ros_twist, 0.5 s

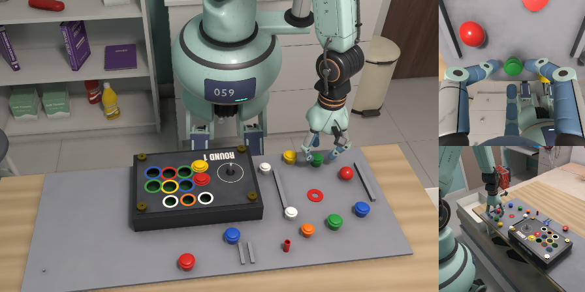R 325 200 835, 1 0 -100, -44 -90 0, 44, tips 0 -30 147, 26 15 147, -26 15 147. Base. Camera 1059 -87 1583, -71 4 -70, 5 100 1

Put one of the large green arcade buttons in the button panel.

twist: {linear: {x: -0.002, y: -0.004, z: -0.039}, angular: {x: 0.00, y: 0.00, z: 0.00}}
gripper: {position: 0.044}
thumb: {thumb_x: 0.000, thumb_y: 0.000, thumb_z: 0.000}
index: {index_x: 0.000, index_y: 0.000, index_z: 0.000}
middle: {middle_x: 0.000, middle_y: 0.000, middle_z: 0.000}
cmd_vel: {linear: {x: 0.000, y: 0.000}, angular: {z: 0.000}}
